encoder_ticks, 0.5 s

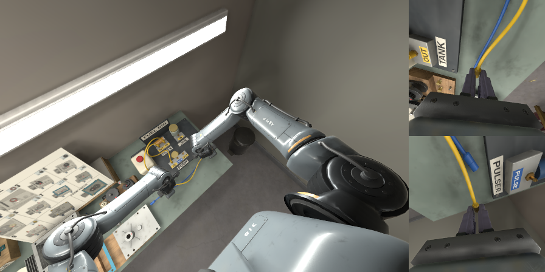R joints 68 23 -127 84 -64 -30 -103, 387 -274 49, 7 -40 -91, 99 -11 13, 13. L joints 65 9 -118 80 -67 -28 -100, 380 107 53, 9 25 -97, -99 -6 -10, 13. Torso joints 671. Base. Camera 205 -40 920, 31 -27 -91, -67 -75 0
2827,2312,604,3008,1315,1710,879,13,2785,2150,702,2955,1282,1730,914,13,671,0,0,2048

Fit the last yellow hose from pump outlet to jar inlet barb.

2867,2441,663,3081,1496,1726,854,0,2796,2230,742,3030,1482,1698,916,0,672,0,0,2048
